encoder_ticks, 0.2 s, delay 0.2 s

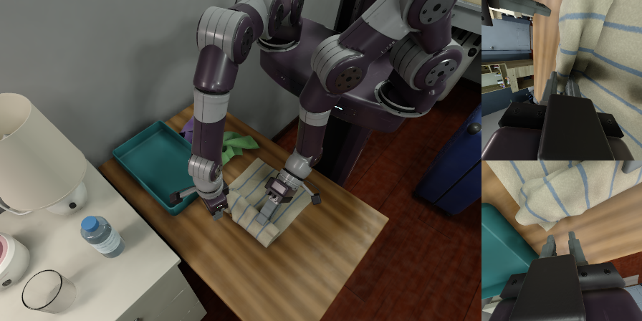R joints -18 76 -9 91 -1 23 -145, 487 -51 40, 0 -1 -100, 27 96 -1, 28. L joints -35 32 93 59 -147 55 92, 410 70 35, 78 0 -62, -62 1 -78, 20. Torso joints 808. Base. Camera 706 275 790, -43 -42 -80, -68 73 -2
1842,2909,1946,3083,2039,2304,393,28,1654,2409,3110,2715,378,2672,3096,20,808,0,0,2048

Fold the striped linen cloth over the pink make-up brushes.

1841,2903,1958,3093,2048,2287,221,28,1654,2410,3110,2715,378,2672,3096,18,808,0,0,2048
